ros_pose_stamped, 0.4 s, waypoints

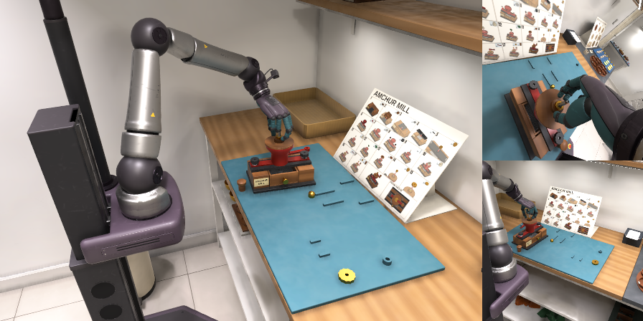R 517 162 191, 1 -3 -100, 47 -88 3, 32, tips 15 24 124, 24 70 125, 6 71 125, -10 40 63, -21 39 57. Base. Camera 113 -862 748, 22 83 -51, 96 -28 -5
pose: {position: {x: 0.5165, y: 0.1624, z: 0.1912}, orientation: {x: 0.969, y: 0.245, z: 0.001, w: 0.015}}
gripper: {position: 0.0316}
thumb: {thumb_x: 0.0147, thumb_y: 0.0239, thumb_z: 0.1243}
index: {index_x: 0.0241, index_y: 0.0699, index_z: 0.1250}
middle: {middle_x: 0.0058, middle_y: 0.0711, middle_z: 0.1250}
ring: {ring_x: -0.0099, ring_y: 0.0401, ring_z: 0.0625}
little: {little_x: -0.0215, little_y: 0.0387, little_z: 0.0570}
base: {forward: 0.0000, left: 0.0000, turn_left: 0.000}

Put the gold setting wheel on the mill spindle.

pose: {position: {x: 0.5156, y: 0.1156, z: 0.2380}, orientation: {x: 0.967, y: 0.256, z: 0.002, w: 0.014}}
gripper: {position: 0.0541}
thumb: {thumb_x: 0.0147, thumb_y: 0.0124, thumb_z: 0.1243}
index: {index_x: 0.0241, index_y: 0.0809, index_z: 0.1250}
middle: {middle_x: 0.0058, middle_y: 0.0809, middle_z: 0.1250}
ring: {ring_x: -0.0099, ring_y: 0.0408, ring_z: 0.0649}
little: {little_x: -0.0214, little_y: 0.0387, little_z: 0.0597}
base: {forward: -0.0001, left: -0.0001, turn_left: 0.000}
